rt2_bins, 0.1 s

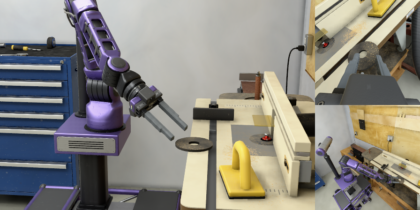R 332 -565 1057, 73 -46 -51, -68 -62 -40, 36. Camera 423 -1796 1470, -11 96 -27, 99 11 0

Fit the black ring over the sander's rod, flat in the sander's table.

0 126 132 128 141 107 119 151
